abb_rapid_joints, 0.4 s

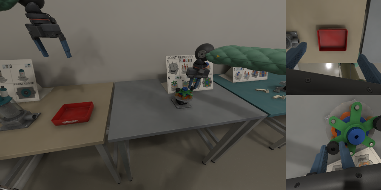R joints 108 47 -99 108 -78 90 -124, 737 -202 133, 0 -1 -100, -6 100 -1, 25. L joints 2 115 19 113 121 -98 35, 555 523 342, 0 1 -100, 11 -99 -1, 110. Torso joints 556. Base. Camera 147 18 452, 80 15 -58, 19 -98 0
T_ROB_R: MoveAbsJ [107.8,47.4,-99.4,108.4,-78.1,89.9,-123.6], vmax, fine, tool0;
T_ROB_R: g_MoveTo 25.1;
T_ROB_L: MoveAbsJ [2.0,115.0,19.0,112.5,120.8,-97.8,34.9], vmax, fine, tool0;
T_ROB_L: g_MoveTo 110.0;
Set_torso [555.9];
Set_base [0.0,0.0,0.0];

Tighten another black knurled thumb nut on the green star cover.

T_ROB_R: MoveAbsJ [110.7,47.0,-103.0,108.5,-76.4,87.7,-73.8], vmax, fine, tool0;
T_ROB_R: g_MoveTo 0.0;
T_ROB_L: MoveAbsJ [2.0,115.1,19.1,112.4,120.9,-97.9,34.8], vmax, fine, tool0;
Set_torso [554.2];
